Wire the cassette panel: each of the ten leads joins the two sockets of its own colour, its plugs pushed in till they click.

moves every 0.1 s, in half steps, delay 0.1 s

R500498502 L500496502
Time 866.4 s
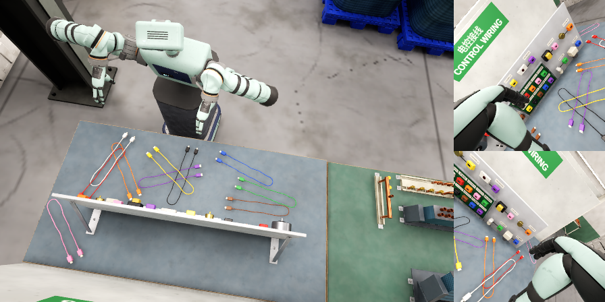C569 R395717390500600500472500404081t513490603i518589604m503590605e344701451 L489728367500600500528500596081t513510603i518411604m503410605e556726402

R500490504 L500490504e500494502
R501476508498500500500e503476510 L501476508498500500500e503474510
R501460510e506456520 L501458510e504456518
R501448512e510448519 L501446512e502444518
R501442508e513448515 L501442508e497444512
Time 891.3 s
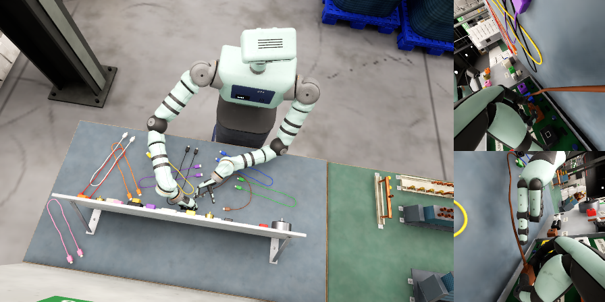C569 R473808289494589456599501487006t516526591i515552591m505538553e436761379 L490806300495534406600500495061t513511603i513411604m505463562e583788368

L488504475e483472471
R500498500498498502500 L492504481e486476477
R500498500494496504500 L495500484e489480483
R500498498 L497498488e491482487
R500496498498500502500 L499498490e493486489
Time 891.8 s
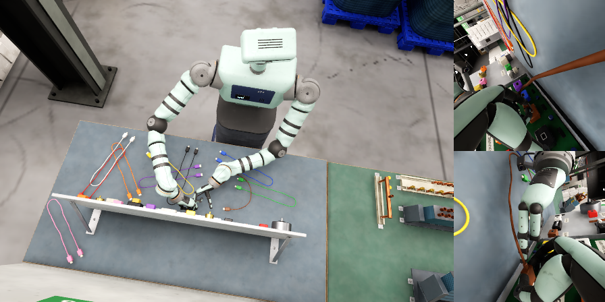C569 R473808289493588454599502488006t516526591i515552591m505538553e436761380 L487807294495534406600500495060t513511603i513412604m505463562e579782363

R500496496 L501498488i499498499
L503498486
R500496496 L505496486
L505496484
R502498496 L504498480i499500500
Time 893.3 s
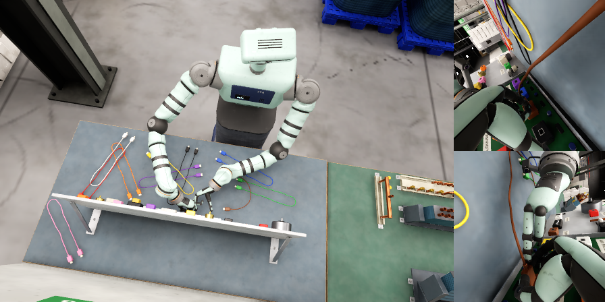C569 R473809287492588453599503488007t515526591i515552592m505538553e437761379 L488807293494534406600500493059t513511603i511414604m505463562e581781361

R503494510t499497500i499502500 L543476557i502496499
R504490520t499497500i499503500 L560480549
R506482528t499493500i499508500m500499503 L581484535
R511476533500502500500t499495500m500500505 L600488522e597512506
R523474532500512500500m500500505 L610492515
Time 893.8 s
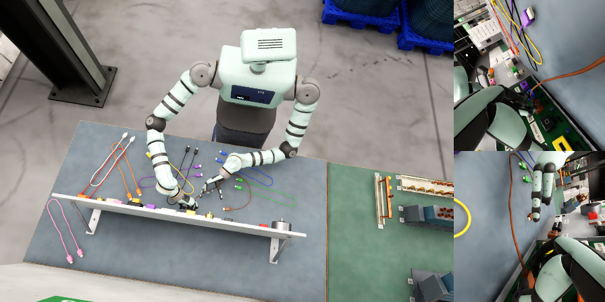C569 R473807291492588453599503488014t514520591i514557592m505538553e434760381 L502802306495534406600500495060t513511603i513412604m505463562e598789366

R534478523500522500500m500500505 L613492512
R547490514500534500500m500499504 L615492510
R561500507500544500500m500499504 L615492510
R568504502500548498500 L615492510
R568506498498550498500 L613492510
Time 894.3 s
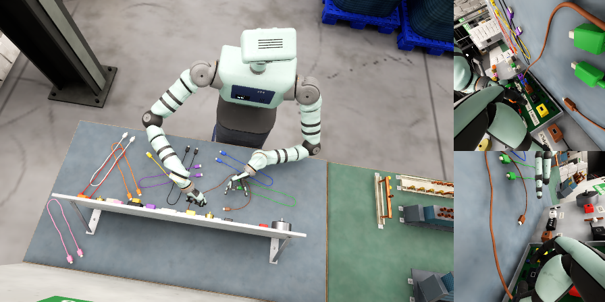C569 R483804296480588457593503463020t513517591i514562592m505536561e431759383 L533801310495534406600500495061t513511603i513411604m505463562e628788371

R566508498498550500500 L613492510
R566508500498550500500 L613492510
R564508499496552500500 L613492510
R564508499496552500500 L611492511
R564508499498552500500 L603492509
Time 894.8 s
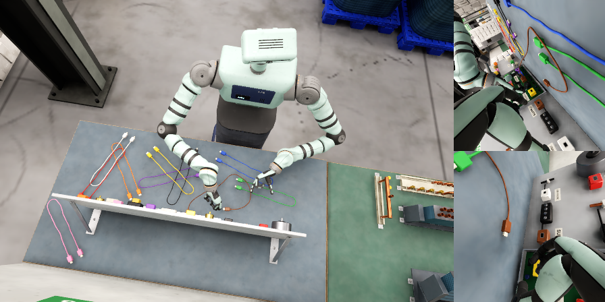C569 R503807296461587471562501421020t513517591i514562592m505536562e453773375 L567799313495535406600501495061t513511603i513411604m505463562e660773386

R564508499498552502500 L589492508
R560510499498552502500 L563494507
R556512499498550500500 L539496505
R544514500500546500500 L518496502
R528516502500540502500
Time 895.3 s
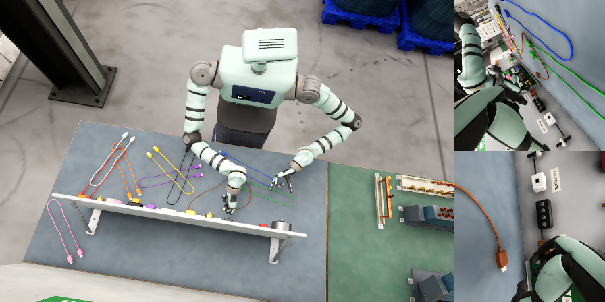C569 R518810296452587489522500402020t513517591i514562592m505536562e477779371 L585798315495535406600501495061t513511603i513411604m505463562e668765395

R514514501500530502500
R504508502498518500500
R498504502498508500500
hold
hold
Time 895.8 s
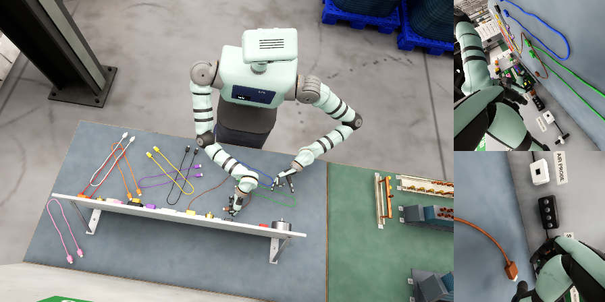C569 R522813296450586501498500400020t513517591i514562592m505536562e491778371 L586798315495534406600501495061t513511603i513411604m505463562e668764396

hold
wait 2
R494496503 L496498504
L494496504
L496496502
R498498502
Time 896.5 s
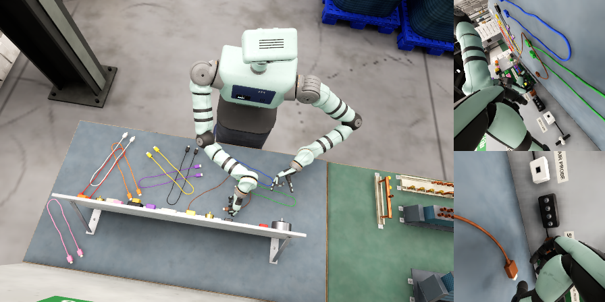C569 R522813296450586501498500400020t513517591i514562592m505536562e490778371 L585798315495534406600501495061t513511603i513411604m505463562e668765396

hold
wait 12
R498508498t501501500i500499500
R495520492t501507498i501493498m500500499
R493530491t501502500i500498500m500501500
R493536493t500504499i500496499m500500499
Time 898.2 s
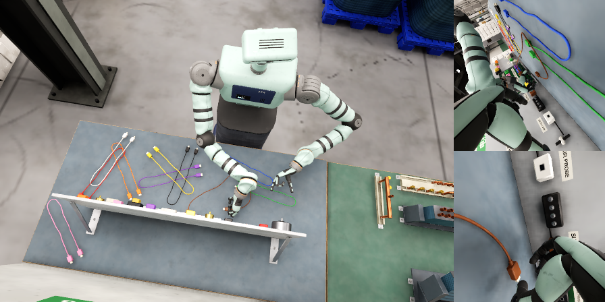C569 R522816295450586501498500400017t514519590i514560591m505536562e491778370 L585798315495534406600501495061t513511603i513411604m505463562e668765396

R496528496t500510497i501491496m500500498
R498516500t500501500i500499500m500500501
R498506502t501504499i501494499m500500499
Rt501506498i501493498m500500497
Rt501506498m500500497
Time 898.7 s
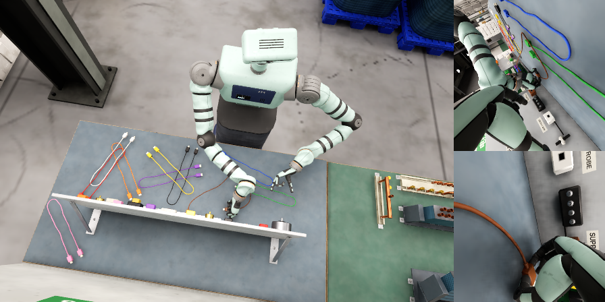C569 R521823293450586501498500400008t514525589i515554590m505537562e492777370 L585798315495534406600501495061t513511603i513411604m505463562e668765396

Rt500507498i501492498m500500497
Rt502514494i503486493m500500497
Rt502519490i504482489
Rm500500497
Rt503521488i505480487
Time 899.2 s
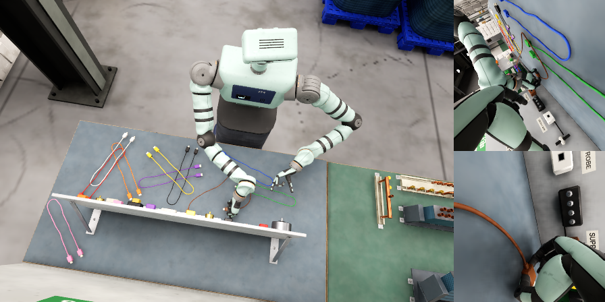C569 R521823293450586501498500400006t515526590i515552591m505537556e491777370 L585798315495534406600501495061t513511603i513411604m505463562e668765396

Rm500500498
Rm500501498
hold
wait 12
R498492502
R498484502
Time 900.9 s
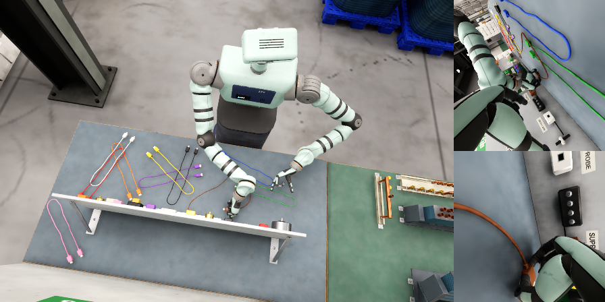C569 R521823293450586501498500400006t515526590i515552591m505538553e491777370 L585798315495534406600501495061t513511603i513411604m505463562e668765396

R498472502500496500500
R498464504500490500500e479494494
R501466506500478500500
R501472506500466500500
R499480506500456500500
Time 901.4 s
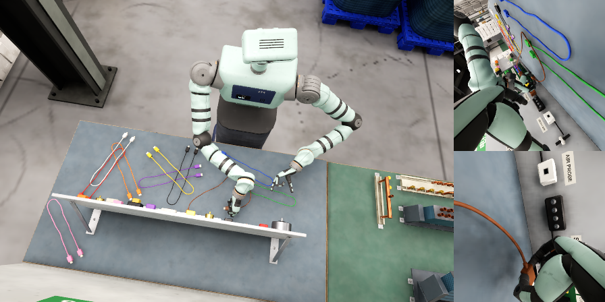C569 R521816294450586494511500401006t516526590i515552591m505538553e487777370 L585798315495534406600501495061t513511603i513411604m505463562e668765396

R499486508500452500500
R499488508502450500500
R499488508502448500500 L496496502
R499486508500448498500 L486498499
R497486506500450498500e440470497 L469498495
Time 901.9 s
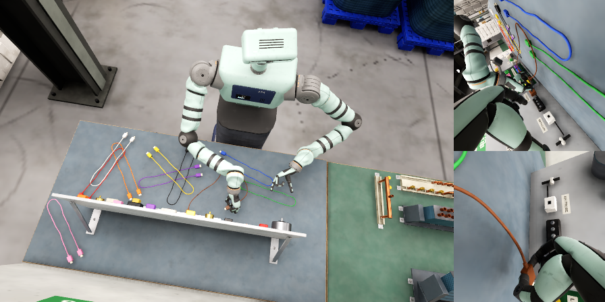C569 R522812295459586470559500419006t516526590i515552591m505538553e466775371 L584798314495534406600501495061t513511603i513411604m505463562e668765395

R497488506500450500500 L443500489e470522450
R496488504500448500500 L420502483
R496488504502448498500 L402502478
R497488506502450498500 L394500477
R496486504502450500500 L394500479
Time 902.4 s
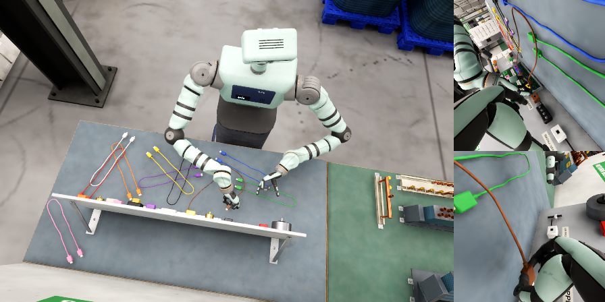C569 R522810295476586456588500452006t516526590i515552591m505538553e455767370 L565799309495534406600501495061t513511603i513411604m505463562e657773383

R498486500502452500500 L398504477
R497490490500464498500t500521487 L413508471
R494492480500474498500 L431510468
R494494472500486500500 L451512466
R495496468500494500500 L467514467
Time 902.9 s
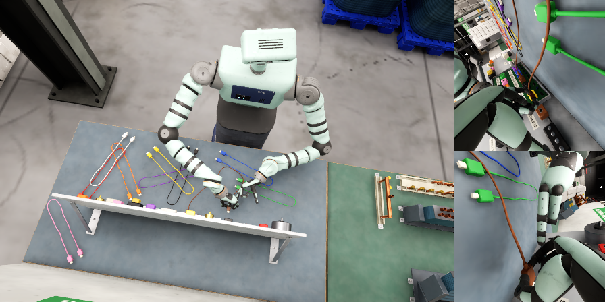C569 R521808291492586450599500486006t515526590i515552591m505538553e451757366 L540802299495534406600500495061t513511603i513411604m505463562e632783367

R498498476 L482512475
R499498486 L489506485
R500496496 L496500494
hold
hold
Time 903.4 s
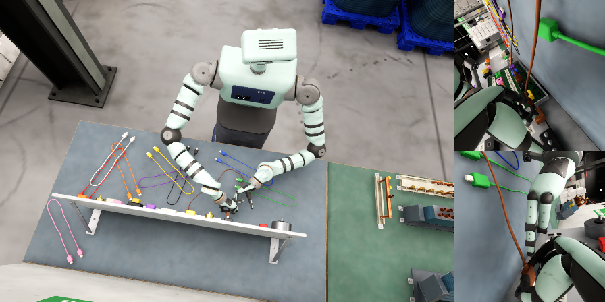C569 R521808287493587451599500487006t514526590i515552592m505538553e454756364 L537805295495534406600500495061t513511603i513411604m505463562e628783365

hold
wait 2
L502498502
R502496504
hold
hold
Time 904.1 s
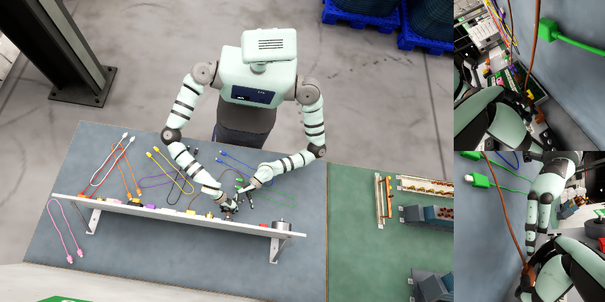C569 R521808287493587450599500487006t514526590i515552592m505538553e454756364 L537805295495534406600500495061t513511603i513411604m505463562e629783365

R500498502
hold
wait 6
R498494496506502497500
R495492490510502497500
R495492488510502497500
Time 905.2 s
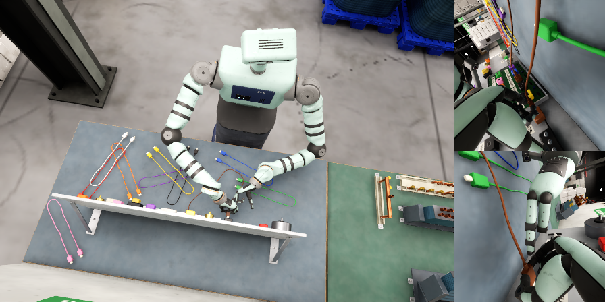C569 R521808287493588452599500486006t514526590i515552592m505538553e454756364 L537805295495534406600500495061t513511603i513411604m505463562e629783365

R495494490506502497500
R497494492502500498500
R499496492
R499496492500500500500t502520488i505479485
R497496494
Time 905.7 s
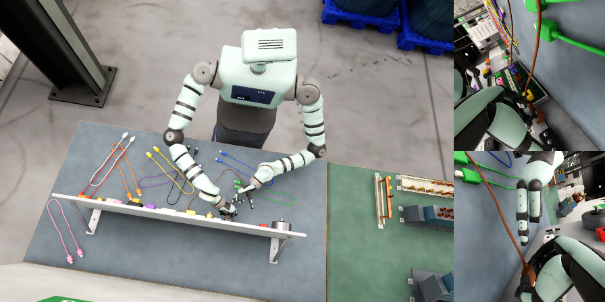C569 R520808283495590457599498485006t514526590i515552592m505538553e457755362 L537805295495534406600500495061t513511603i513411604m505463562e629783365

hold
hold
hold
hold
hold
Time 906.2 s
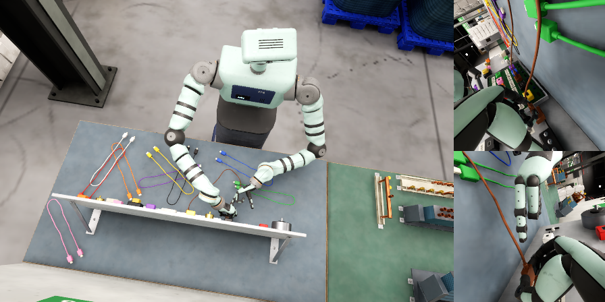C569 R520807282495590457599498485006t514526590i515552592m505538553e458755362 L537805295495534406600500495061t513511603i513411604m505463562e629783365

hold
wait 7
L495500490
L490502479
L490504473
L490504473
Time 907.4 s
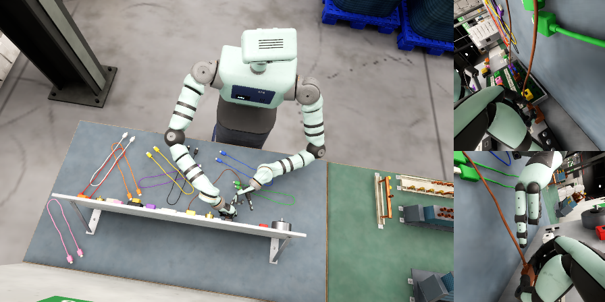C569 R520807282495590457599499485006t514526590i515552592m505538553e458755362 L536805293495534406600500495061t513511603i513411604m505463562e627783364

R500500500494502504500 L490502481
R500502502490502505500 L493502489
R500500500492500503500 L495498490
L497496490
R498498498 L499498488i500499500
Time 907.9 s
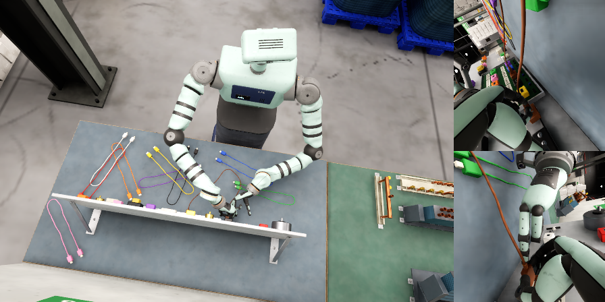C569 R520808282493588453599500485006t514526591i515552591m505538553e457756362 L534807287495534406600500495060t513511603i513412604m505463562e623782361

R498498496 L501498488
L503498484
R499498494 L502500480
L502500480
R498498496 L500498480i498504501
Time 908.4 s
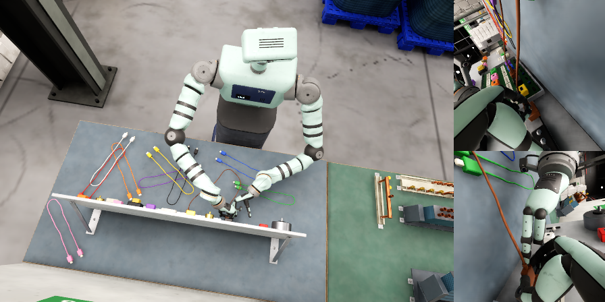C569 R520808282492588452599500485006t514526591i515552591m505538553e458756362 L535806285493534406600501493063t513511603i514407603m505463562e624780359

hold
L500500482i497507502
Li497508502
L499500484i496510503
R500500496500502502500 Li496511503
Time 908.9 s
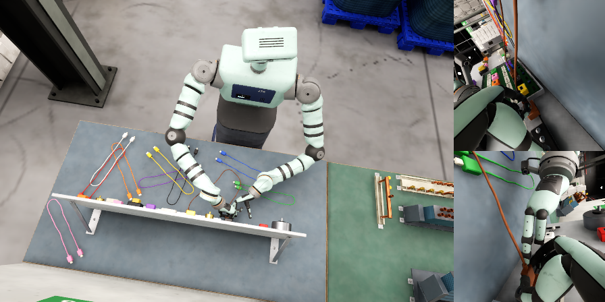C569 R520808282493588452599500485006t514526591i515552591m505538553e458756362 L535806285491534406600501491063t513511603i515406602m505463562e624779359

R500500496496504502500 L498500482i496512503
R500502496492506503500t503521487i504480486 L498500478i497514504
R500500500494504503500 L500496478i497515504
L500496478i497517504
L500496478i496518504
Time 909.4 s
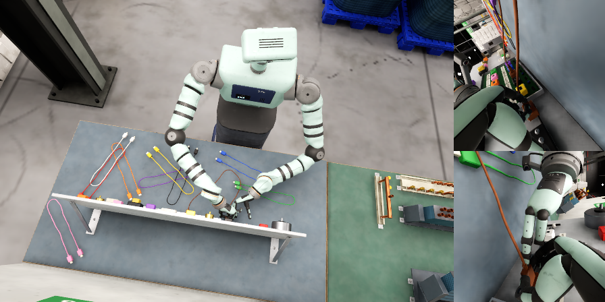C569 R520808281489585449598501482006t514526591i515552592m505538553e458756362 L535807284491535407600501490062t513511603i515408603m505463562e624778358

hold
Li495518504
hold
hold
R500498502t502517491i503484490 L504494504
Rt501506497i501494497 L509490531i494517503
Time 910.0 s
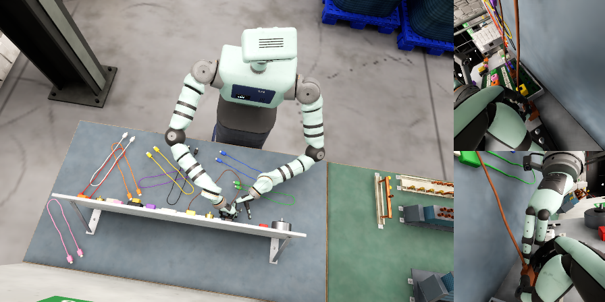C569 R520808280490585449598501482006t514526591i515552592m505538553e458756362 L534807284490535407599501490062t513511603i515409603m505463562e624778358

R500498502t500499500i500501500 L516484551500490500500
R500496502 L523478562500490500500t500497501i501500500
R501494510t499498500i500502500 L527478560504484500500t500492501i503501493
R504490520t499499500i500501500e490492501 L529482554508476499500t500490498i503505486
R503482532t499496500i500504500 L532490541512466501500t500488492i502506486e491534539
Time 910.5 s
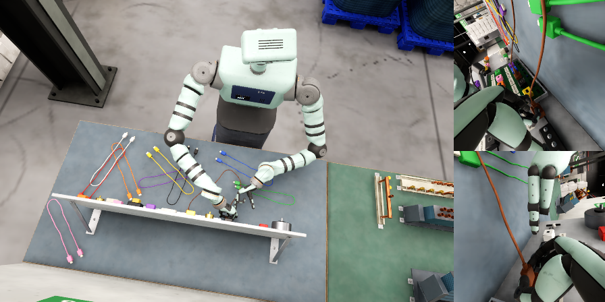C569 R520808281489585449598501482009t514524591i515553592m505538553e457756362 L539803296499536407600500499050t513508604i511425606m505464562e630783366

R500474542t499490501i499509500m500499504 L533496531516456503500t500488487i501506491
R480468550500502500500t499487500i498514500m500500505 L534496523516450505500t500489489i501508497
R458462554t499485504i498516504m500500505 L534498521516450505500t500489493i500503499
R435464560502502500500t500486509i499517511m500500505 L534498519517448507500t500495499
R415470563502504500500t500486512i499517512m500500504 L536498519517448509500t500492498i501510497m500500499
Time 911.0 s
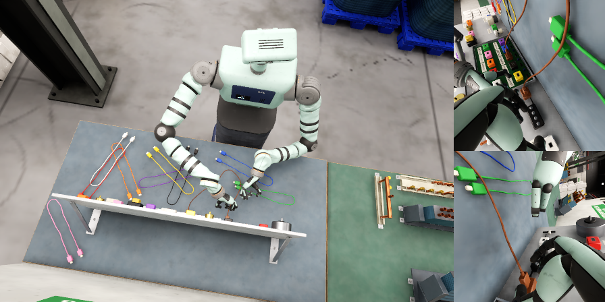C569 R516801292489585449598501481029t513511592i514567593m505537557e445752367 L550802305533550420593500538026t513489592i514437592m505464562e622795379

R405472562502504498500t501484508i500515507m500500503 L538500519517448511500t500501499i500502500m501500500e437526538
R403472564502504500500i500509501m500500502 L538500519515448511500t500496498i500504499e450514520
R405472564502506500500t500494500 L538500519513448513500t501485496i502511496m500500498e459506510
R405472562t499497499 L538500517511448513500t501498500i500498501m500500501e462504505
R403472562502504500500 L540500517509448515500i499495502m500500501e460504507
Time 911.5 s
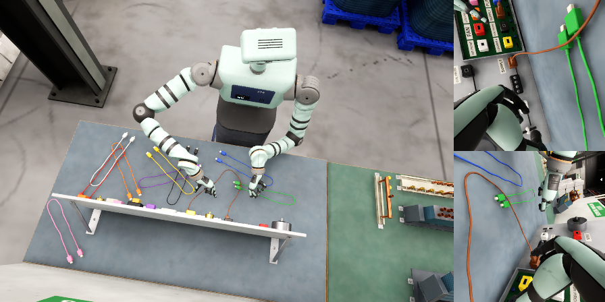C569 R488793311487586450597501476058t513491604i513586605m505537562e419740391 L562803311560566455560500580009t513477589i515446589m505464561e605801388

R403472564502504500500 L540498517510448517500e451506518
R405472564502504500500 L542498517508448517500
R403472562502506500500 L542500519506450518500
R403472562 L542500519504450518500e461500513
R407472562500504500500 L542500517502450518500e476498502
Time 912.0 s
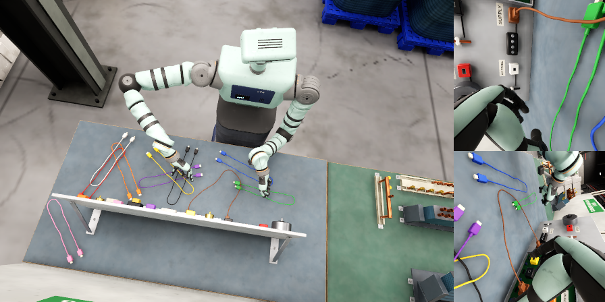C569 R463787326486586451596500473059t512489603i513586605m505537562e411726412 L573804316562578487520500598018t514482590i514439592m506464563e595803393

R413472558500506500500 L539500515499452516500e484496497
R422474551 L535500515499458514500e490496497
R443482537500502500500 L527498512499470510500e494498499
R464488523500502500500 L517498507499482506500e496500498
R483492511 L508498503
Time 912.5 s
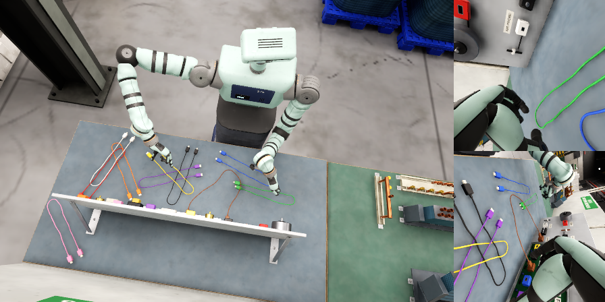C569 R441781341485586452595500469060t512489603i513586605m505537562e412709430 L582805321550586510480500598019t514482590i514439592m506464563e591802394

L504498502500498502500
hold
L502498502500500500500
hold
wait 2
R504496502
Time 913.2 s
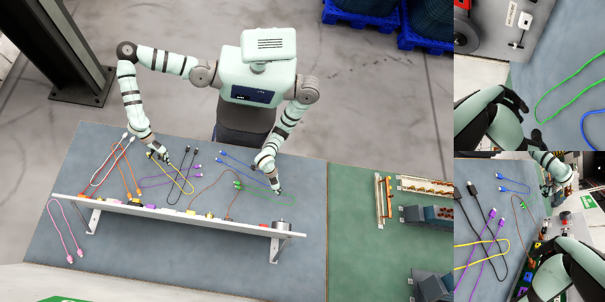C569 R439780342484586452595500469060t512489603i513586605m505537562e412707431 L583805322548587512476500597019t514482590i514439592m506464563e590802394

hold
hold
hold
hold
B500498500
B500492500
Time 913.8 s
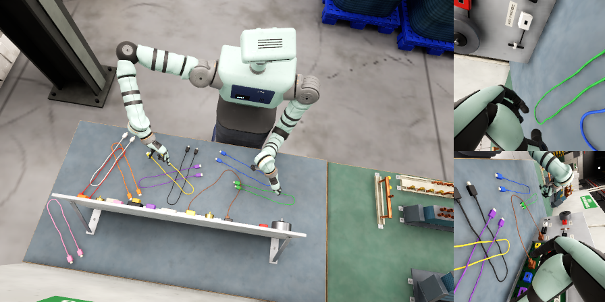C569 R439780342484586452595500469060t512489603i513586605m505537562e412707431 L583805322548587512476500597019t514482590i514439592m506464563e590802394

B500483500
B500473500
L492494503 B500463500
B500455500
B500449499
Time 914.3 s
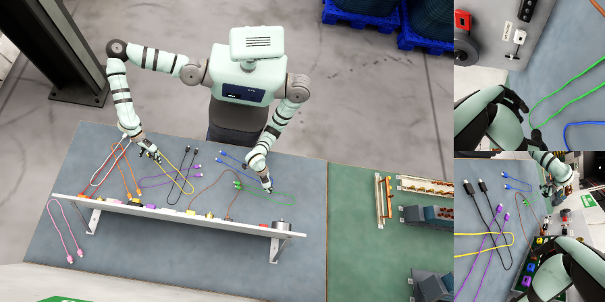C569 R426780344484586452595500469060t512489603i513587605m505537562e401707433 L569805324548587512476500597019t514482590i514439592m506464563e579802395

B500443499
B500438500
B500435500
B500434499
B500433499
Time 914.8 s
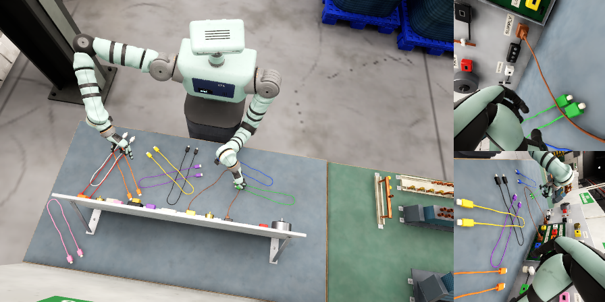C569 R392780349484586452595500469060t512489603i513587605m505537562e369707438 L535805328548587512476500597019t514482590i514439592m506464563e547802400

B500434500
B500437500
B500441499
B501446499
B501453500
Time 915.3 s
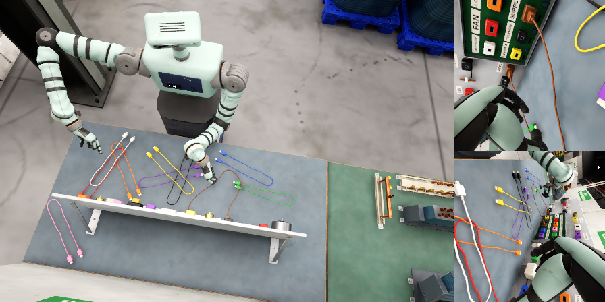C569 R356780354484586452595500469060t512489603i513587604m505537562e334707443 L500805333549587512477500597019t514482590i514439592m506464563e511802405

B500460500
B500469500
B500478500
B500487500
hold
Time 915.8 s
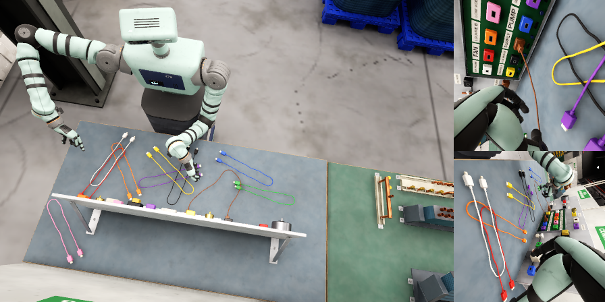C569 R338780356484586452595500469060t512489603i513587604m505537562e312707446 L482805336549587512477500597019t514482590i514439592m506464563e490802408

hold
hold
hold
hold
hold
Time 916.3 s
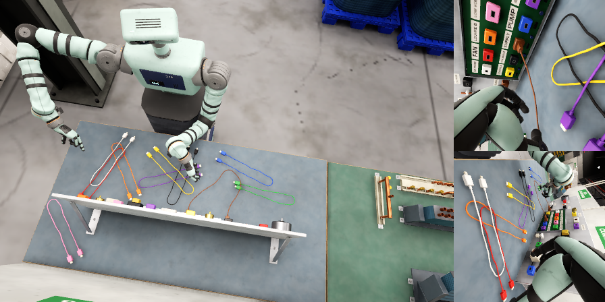C569 R339780356484586452595500469060t512489603i513588604m505537562e312707446 L482805335548587512477500597019t514482590i514439592m506464563e490802407

hold
hold
hold
hold
hold
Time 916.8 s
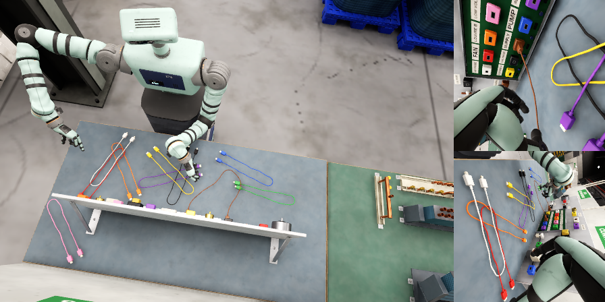C569 R339780356484586452595500469060t512489603i513588604m505537562e312707446 L482805335548587512477500597019t514482590i514439592m506464563e490802407

hold
hold
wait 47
L496516500e512502497
L490536501e524502496
L486548499e524504500
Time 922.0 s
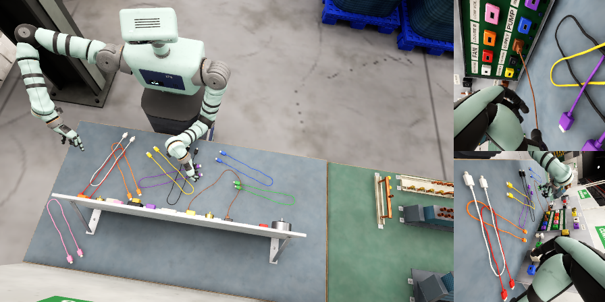C569 R338780356484586452595500469060t512489603i513588604m505537562e312707446 L481807335548587512477500597019t514482590i514439592m506464563e491802407

L486552499
L488550501
L494542501
L504530502
L514518505
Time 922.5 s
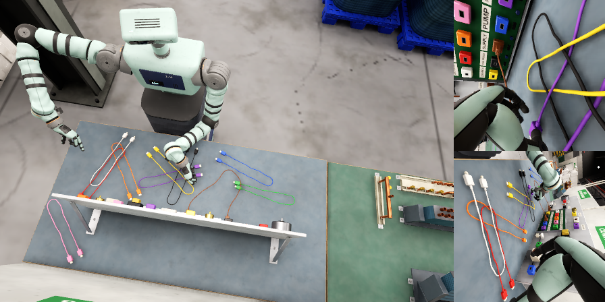C569 R339780356484586452595500469060t512489603i513588604m505537562e312707446 L478821335549586512476500597019t514482590i514439592m506464563e496803408

L521508506
L523500506
L516498505
Lt499501500
hold
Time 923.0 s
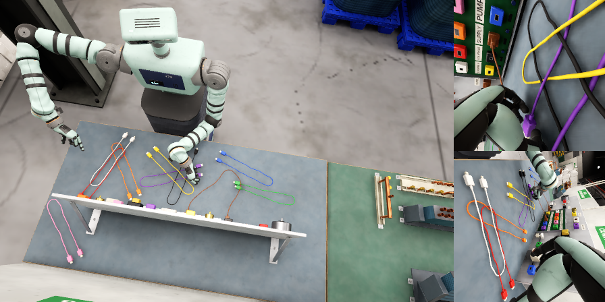C569 R338780356484586452595500469060t512489603i513588604m505537562e312707446 L482823336548587512477500597018t514482590i514439591m506464563e499804410

hold
Li500499501
Lt500499500i500501500
L504500502500492500500
L506502499500480500500t501492499i501507498m500500498
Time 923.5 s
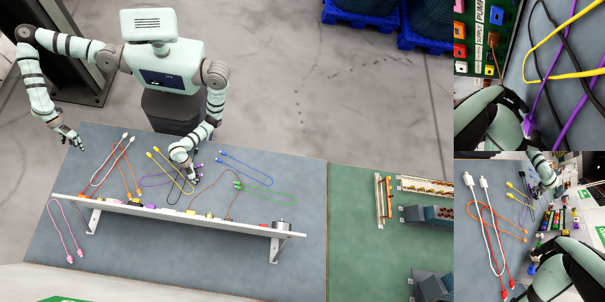C569 R339780356484586452595500469060t512489603i513588604m505537562e312707446 L482823336548587512476500597019t513483590i514439591m506464563e499804410

L506502499500474500500t501486496i502513495m500500497e469494491
L506502499500474500500t503479492i504519491
L504502500500482500500t503481492i503516492m500500497e483496491
L502500502t502485494i501513494m500500497
Li500513495
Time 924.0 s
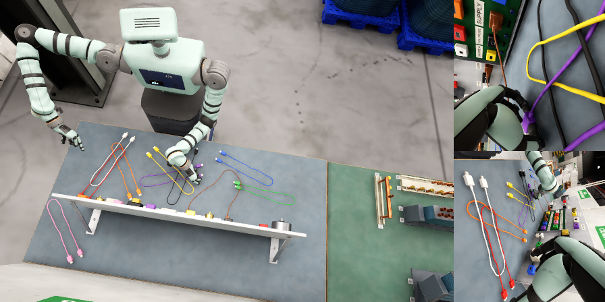C569 R338780356484586452595500469060t512489603i513588604m505537562e312707446 L483823336545587521457500590006t514474589i517447589m506463559e493803408

Lt503483491i503516491m500500497
Lt503482491i504519490
Lt503481489m500500497
Li504520489
hold
Lm500499499
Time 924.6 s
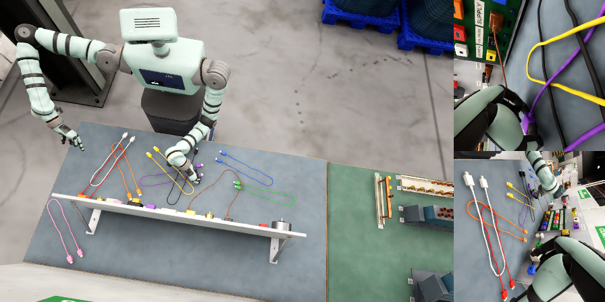C569 R338780356484586452595500469060t512489603i513588604m505537562e312707446 L483823336545587521457500590006t514473590i515447590m506463554e493803408

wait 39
Lt503481489i504520487m500500499
hold
hold
hold
hold
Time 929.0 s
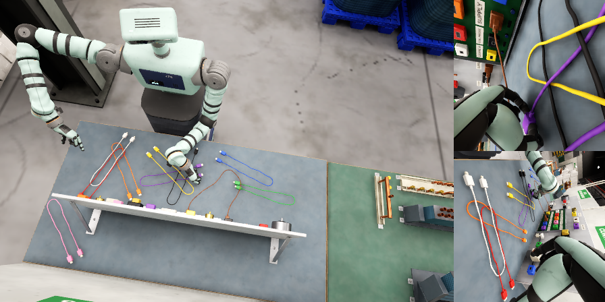C569 R339780356484586452595500469060t512489603i513588604m505537562e312707446 L483823336545587521457500590006t514473590i516447591m506462552e493803408

L502496502
L502486502e505498494
L502468500500506500500t503482490i503518488e509498487
L498454498500512500500t502487493i502515491m500499499e507498487
L492448499500524500500t501491496i501511494e511498487
